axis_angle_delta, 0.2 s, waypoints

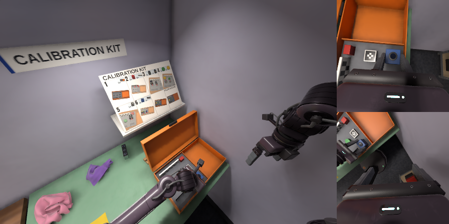R 303 -413 323, 0 0 -100, 0 -100 0, 110. L 362 -212 79, 30 -50 -81, -86 -52 0, 41. Base. Head -9 39. Camera 138 -16 741, 77 -11 -63, -15 -99 0

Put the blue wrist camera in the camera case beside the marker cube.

right position: 0.0 0.0 0.0; rotation: -0.57 -0.82 -0.03 0.1
left position: 0.0 0.0 -0.5; rotation: 0.52 -0.63 -0.58 0.7; gripper: 3.1
base: 0.0 0.0 0.0
